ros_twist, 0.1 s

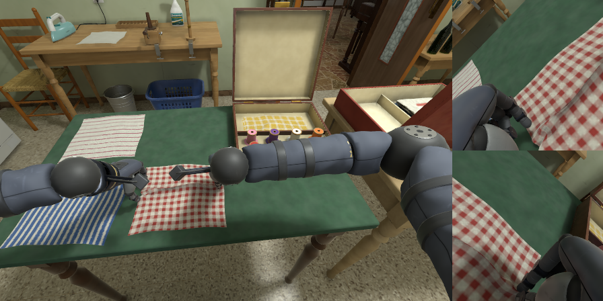R 491 40 830, 2 0 -100, 98 18 2, 0, tips 13 38 125, 17 49 125, 6 45 63, -10 43 56, -22 42 51. L 454 253 835, 2 0 -100, -100 6 -2, 22, tips 15 -21 124, 15 -72 125, 6 -44 74, -10 -40 66, -21 -39 60. Base. Head 2 45. Camera 131 3 1321, 71 2 -71, 3 -100 0

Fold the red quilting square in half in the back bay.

right_twist: {linear: {x: 0.000, y: 0.000, z: 0.000}, angular: {x: 0.00, y: 0.00, z: 0.00}}
right_gripper: {position: 0.004}
right_thumb: {thumb_x: -0.010, thumb_y: -0.170, thumb_z: 0.020}
right_index: {index_x: -0.030, index_y: 0.180, index_z: 0.030}
right_middle: {middle_x: 0.000, middle_y: 0.010, middle_z: 0.022}
right_ring: {ring_x: 0.010, ring_y: -0.030, ring_z: 0.020}
right_little: {little_x: 0.010, little_y: -0.020, little_z: 0.020}
left_twist: {linear: {x: 0.000, y: 0.000, z: 0.000}, angular: {x: 0.00, y: 0.00, z: 0.00}}
left_gripper: {position: 0.022}
left_thumb: {thumb_x: 0.000, thumb_y: 0.000, thumb_z: 0.000}
left_index: {index_x: 0.000, index_y: 0.000, index_z: 0.000}
left_middle: {middle_x: 0.000, middle_y: 0.000, middle_z: 0.000}
left_ring: {ring_x: 0.000, ring_y: 0.000, ring_z: 0.000}
left_little: {little_x: 0.000, little_y: 0.000, little_z: 0.000}
cmd_vel: {linear: {x: 0.000, y: 0.000}, angular: {z: 0.00}}
head: {pan: 0.00, tilt: 0.00}
